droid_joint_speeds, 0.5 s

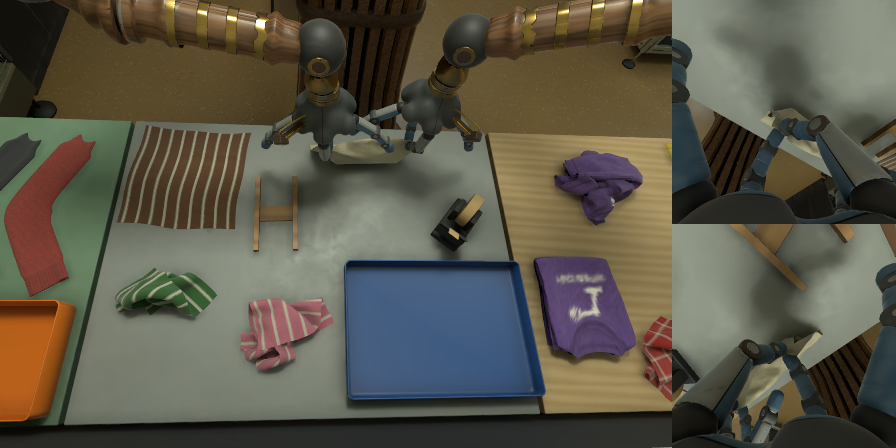R joints 49 68 -121 128 54 -77 -89, 424 -93 102, -1 9 -100, -100 5 1, 0, tips 0 -7 177, 140 0 161, -1 11 179, -140 0 161. L joints 34 88 -135 132 52 -56 -73, 395 102 100, 1 -8 -100, 100 -6 2, 0, tips 0 7 177, 140 0 161, 0 -12 178, -140 0 161. Torso joints 479. Base. Camera 890 -125 800, -37 7 -93, 1 100 7

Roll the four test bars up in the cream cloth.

[0.00, 0.01, 0.08, -0.01, 0.06, -0.04, 0.06, 1.00, 0.000, 0.000, 0.000, 0.000, 0.000, 0.000, 0.000, 0.000, 0.000, 0.000, 0.000, 0.000, -0.02, 0.11, 0.04, -0.04, 0.15, 0.09, -0.19, 1.00, 0.000, 0.000, 0.000, 0.000, 0.000, 0.000, 0.000, 0.000, 0.000, 0.000, 0.000, 0.000, 0.000, 0.000, 0.000, 0.000]
